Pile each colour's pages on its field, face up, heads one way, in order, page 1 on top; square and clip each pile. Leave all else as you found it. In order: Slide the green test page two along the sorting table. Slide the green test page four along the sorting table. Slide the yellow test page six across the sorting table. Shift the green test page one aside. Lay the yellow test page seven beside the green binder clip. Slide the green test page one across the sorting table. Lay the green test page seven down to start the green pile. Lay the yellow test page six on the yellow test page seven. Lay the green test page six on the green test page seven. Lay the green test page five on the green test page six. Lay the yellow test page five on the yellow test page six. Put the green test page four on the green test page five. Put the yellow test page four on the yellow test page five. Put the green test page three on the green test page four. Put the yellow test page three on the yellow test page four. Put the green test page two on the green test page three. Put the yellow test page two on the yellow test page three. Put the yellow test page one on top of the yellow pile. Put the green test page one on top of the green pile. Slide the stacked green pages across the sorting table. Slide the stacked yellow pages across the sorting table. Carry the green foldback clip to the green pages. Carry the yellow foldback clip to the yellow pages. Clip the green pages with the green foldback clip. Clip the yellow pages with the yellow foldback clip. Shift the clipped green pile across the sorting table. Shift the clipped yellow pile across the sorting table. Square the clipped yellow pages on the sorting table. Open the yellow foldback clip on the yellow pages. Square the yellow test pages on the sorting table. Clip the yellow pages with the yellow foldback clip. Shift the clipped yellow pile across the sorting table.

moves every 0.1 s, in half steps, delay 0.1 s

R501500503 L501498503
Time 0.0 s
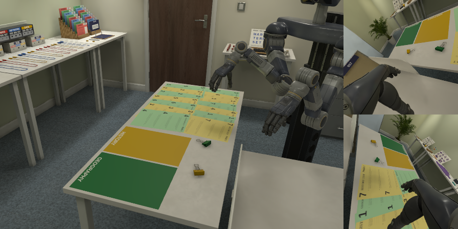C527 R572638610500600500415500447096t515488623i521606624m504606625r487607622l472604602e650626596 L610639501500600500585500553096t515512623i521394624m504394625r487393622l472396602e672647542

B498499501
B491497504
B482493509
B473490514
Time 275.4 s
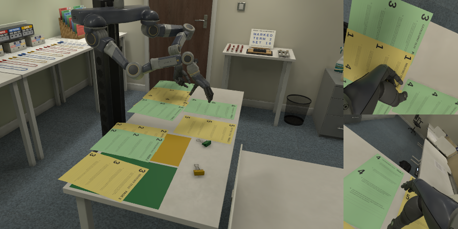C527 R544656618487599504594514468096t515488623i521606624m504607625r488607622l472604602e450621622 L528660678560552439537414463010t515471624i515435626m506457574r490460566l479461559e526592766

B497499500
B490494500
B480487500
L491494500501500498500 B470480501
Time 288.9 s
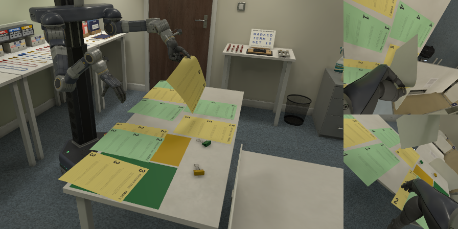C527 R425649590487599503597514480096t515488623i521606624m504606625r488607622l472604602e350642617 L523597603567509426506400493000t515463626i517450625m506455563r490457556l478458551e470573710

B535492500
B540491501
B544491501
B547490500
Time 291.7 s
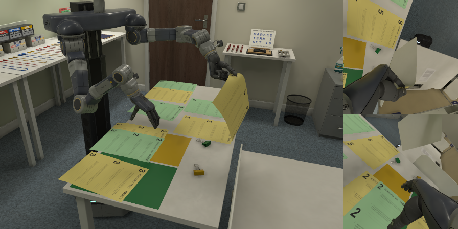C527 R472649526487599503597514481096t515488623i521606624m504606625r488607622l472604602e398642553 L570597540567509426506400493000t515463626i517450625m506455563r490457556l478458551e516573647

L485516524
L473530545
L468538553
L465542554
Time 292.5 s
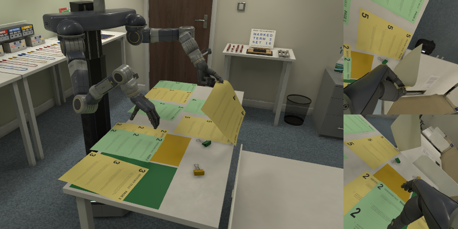C527 R472649526486599503597514481096t515488623i521606624m504606625r488607622l472604602e398642553 L557614559568512427508401491000t515463626i517450625m506455563r490457556l478458551e521577665

L456554559505500504500
L456554559507500505500
L454552559506500507500
L454552559506500507500e496518540
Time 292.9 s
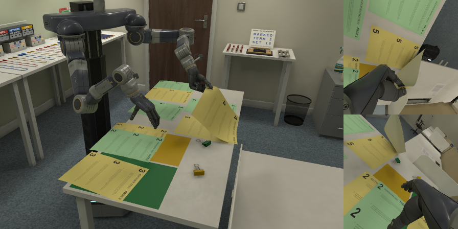C527 R472649526486599503597514481096t515488623i521606624m504606625r488607622l472604602e398642553 L548626571567517428512402487000t515463626i517450625m506455563r490457556l478458551e521582676

L459556554507500505500e495516535
R505500504 L460562550507500505500
R535504520500502500500 L463566549507500505500
R568506534500506500500 L464566547507500505500
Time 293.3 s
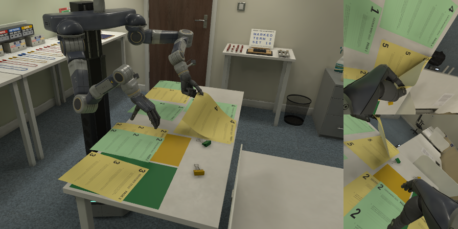C527 R473650527487599503597514481096t515488623i521606624m504606625r488607622l472604602e398642553 L539640583566523429516403483000t515463626i517450625m506455563r490457556l478458551e520587685

R582508543500506500500 L468566543506500507500
R585508544500506500500 L472566538508500508500
R584508544498506499500 L475566533508500508500
R581508545499506497500 L476562529508500508500
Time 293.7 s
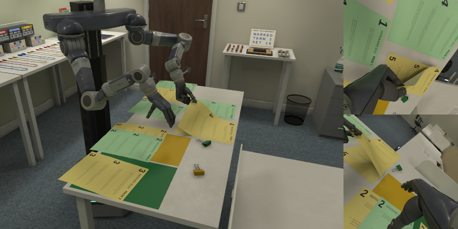C527 R492652536486599504596515476096t515488623i521606624m504606625r488607622l472604602e408638554 L532655592565530430521405478000t515463626i517450625m506455563r490457556l478458551e518594691

R581508545501506498500 L478560525508500506500
R582508543500506500500 L482556521508500506500
R583508541498506499500 L486548516
R584508544499506497500 L491538511503500503500
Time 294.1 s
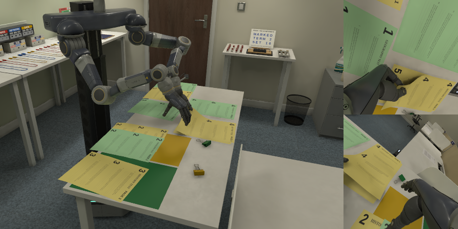C527 R510654546486599504595515472096t515488623i521606624m504606625r488607622l472604602e420631557 L528669598563537432525407473000t515463626i517450625m506455563r490457556l478458551e516600693

R582508543499506497500 L491534509
R574508539501506498500 L492530508502500501500
R544504524 L493518506
R512498507
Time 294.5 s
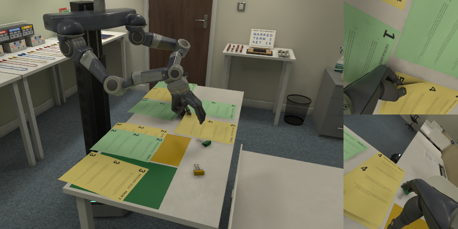C527 R528656555486599505594515468096t515488623i521606624m504606625r488607622l472604602e433621563 L527676600562539432526408472000t515463626i517450625m506455563r490457556l478458551e515604693

L496498500
hold
hold
hold
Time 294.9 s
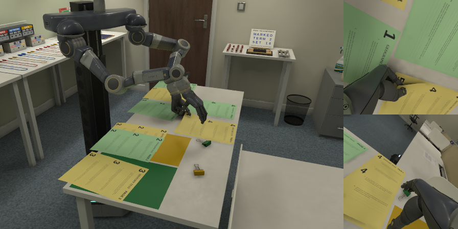C527 R528656555487599505594514468096t515488623i521606624m504606625r488607622l472604602e434620564 L527676600562539432526408471000t515463626i517450625m506455563r490457556l478458551e515605693

hold
L499498506500510500500
L500498509500518500500
L499498506500512500500
hold
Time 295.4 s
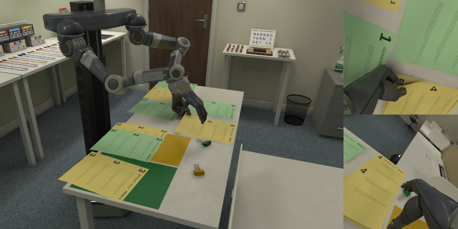C527 R528656555487599505594514468096t515488623i521606624m504606625r488607622l472604602e434620564 L527676601557539428524408469000t515463626i517450625m506455563r490457556l478458551e515602695

hold
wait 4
L492498503500494500500
L489498506500486500500
hold
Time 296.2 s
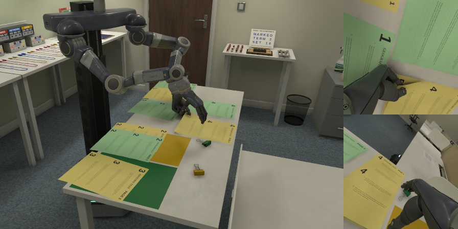C527 R528656555487599505594514468096t515488623i521606624m504606625r488607622l472604602e434620564 L526676601558539428525408470000t515463626i517450625m506455563r490457556l478458551e515602696

L496498500
hold
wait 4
L496500500500498500500
L495500498500496500500
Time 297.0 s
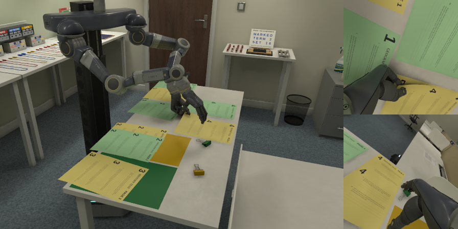C527 R528656555487599505594514468096t515488623i521606624m504606625r488607622l472604602e434620564 L526676602561539431526408471000t515463626i517450625m506455563r490457556l478458551e514604696

L495498498
hold
hold
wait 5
L498498499501498498500
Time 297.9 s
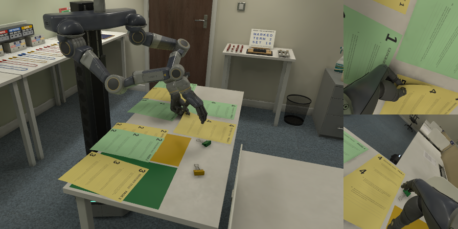C527 R528656555487599505594514468096t515488623i521606624m504606625r488607622l472604602e434620564 L525676601562539432527408471000t515463626i517450625m506455563r490457556l478458551e514605695

hold
L496500498500500500500
hold
L498498499
hold
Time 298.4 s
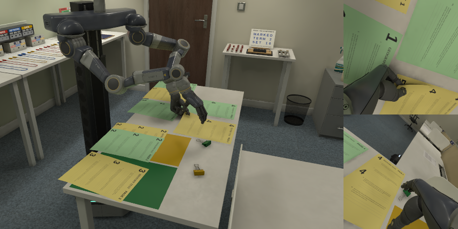C527 R528656555487599505594514468096t515488623i521606624m504606625r488607622l472604602e434620564 L525677601562539432527408471000t515463626i517450625m506455563r490457556l478458551e514605695

hold
hold
L497498501500502500500
L499498502500504500500
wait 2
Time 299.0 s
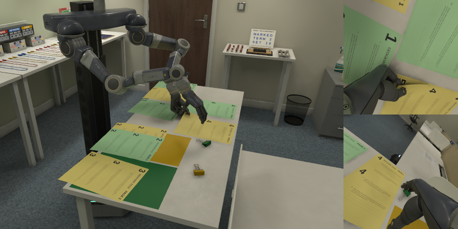C527 R528656555487599505594514468096t515488623i521606624m504606625r488607622l472604602e434620564 L525676601561539431526408471000t515463626i517450625m506455563r490457556l478458551e514604695

hold
hold
hold
L496498498
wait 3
Lt501488496i502509497m500500501r500500501
Lt501496498i500500499m500501505r500501504l500501501
Lt500505499i498490500m500501509r500502508l501502506
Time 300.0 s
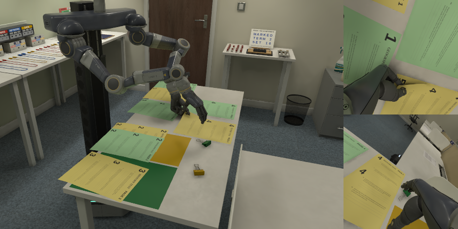C527 R528656555487599505594514468096t515488623i521606624m504606625r488607622l472604602e434620564 L525676601561539431526408471000t515463626i517450625m506455563r490457556l478458551e514604695

Lt500507499i497483501m500499508r500501506l500502505
Lt500508499i498485499m500500506
Lt500505500i499492500m500500503r500500502l500500502
Lm500500503r500500502
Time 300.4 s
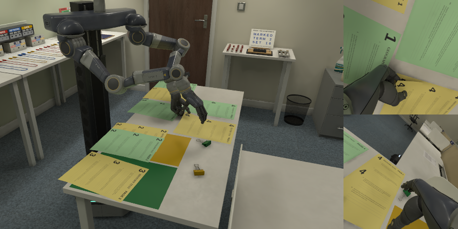C527 R528656555487599505594514468096t515488623i521606624m504606625r488607622l472604602e434620564 L526676601561539431526408471007t515470624i516439625m506456572r490459563l478461556e514604695

Lm500500503l501500502
L497500501i499495501m500499503r500500502
L497498501m500499503r500501501l500500502
L498496499i499495500r500501501
L498496499m500499502l500500501
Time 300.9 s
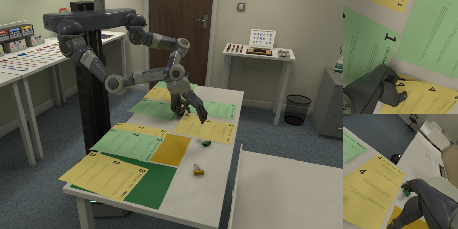C527 R528656555487599505594514468096t515488623i521606624m504606625r488607622l472604602e434620564 L526676601561539431526408471009t515471625i515437625m506457575r490459566l479461559e515603695

L496494498m500499500
L496494498m500500498
L498494499i500498501
L497494501i500500501
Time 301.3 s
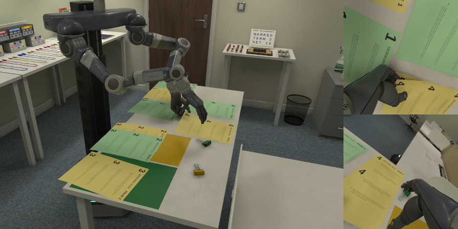C527 R528656555487599505594514468096t515488623i521606624m504606625r488607622l472604602e434620564 L526675601561539431526408471011t515471625i515434625m506456576r490460566l478461560e515603695

L491494509504500502500i500502500
L481492522508500506500
L475490531511500509500
L475490533511500509500i500501500
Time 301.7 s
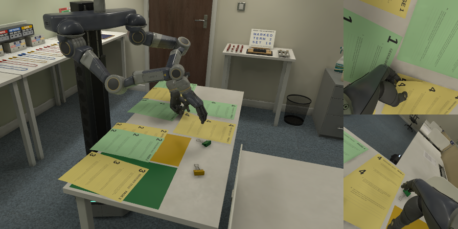C527 R528656555487599505594514468096t515488623i521606624m504606625r488607622l472604602e434620564 L524674603560543433528410468011t515471625i515435626m506456574r490460566l478461560e515601695

L475480533509500509500
L472464534506500507500
L472450534
L472440534502500501500
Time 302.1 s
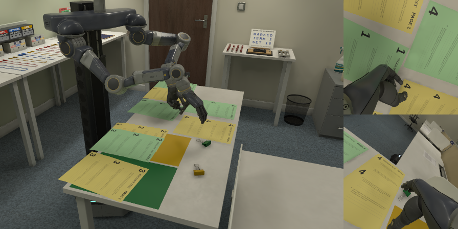C527 R528656555487599505594514468096t515488623i521606624m504606625r488607622l472604602e434620564 L518669611557551436534414462010t515471625i515435626m506456574r490460566l478461560e515594699

L477452527
L488478512
R498500499 L497494501
hold
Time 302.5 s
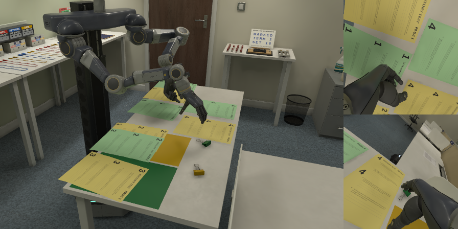C527 R528656555487599505594514468096t515488623i521606624m504606625r488607622l472604602e434620564 L514660616557552436535415461010t515471625i515436626m506456574r490460566l478461560e514588705

hold
B499501500
B494504500
B488509500
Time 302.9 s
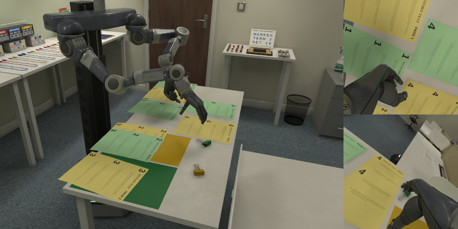C527 R528656555487599505594514468096t515488623i521606624m504606625r488607622l472604602e434620564 L514660616557552436535415461010t515471625i515436626m506456574r490460566l478461560e514588705

B482515500
B476520500
B470523500
B465527499
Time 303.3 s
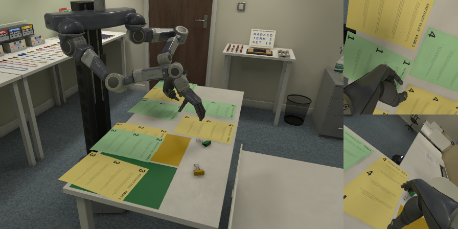C527 R527656565487599505594514468096t515488623i521606624m504606625r488607622l472604602e433620573 L512660625557552436535415461010t515471625i515436626m506456574r490460566l478461560e512588714

B460531499
B456534500
B453537500
B451539500
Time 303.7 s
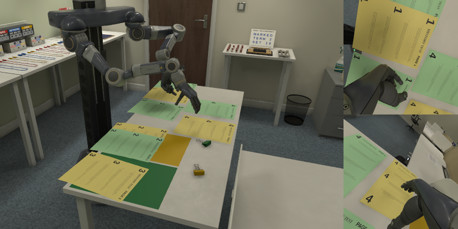C527 R522656586487599505594514468096t515488623i521606624m504606625r488607622l472604602e428620595 L508660647557552436535415461010t515471625i515436626m506456574r490460566l478461560e508588736

B448541499
B447542499
B446543499
B445543500
